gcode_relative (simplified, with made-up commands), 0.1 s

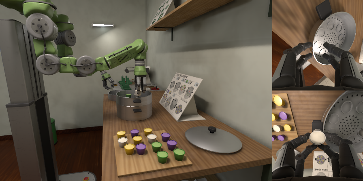R 557 -151 1043, 1 -1 -100, 2 100 -1, 34, tips 18 -25 147, 18 25 147, -18 8 147, -18 -8 147. L 390 529 943, 35 -22 -91, 77 -48 41, 29, tips 18 23 146, 18 -23 146, -18 -23 146, -18 23 147. Base. Camera 365 -1035 1242, 18 96 -21, 98 -19 -2

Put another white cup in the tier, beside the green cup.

T1 G91 G1 X-9.3 Y20.9 Z2.9 A-0.1 B0.0 C-3.8 S18.6
T2 G91 G1 X0.0 Y0.0 Z0.0 A0.0 B0.0 C0.0 S29.1
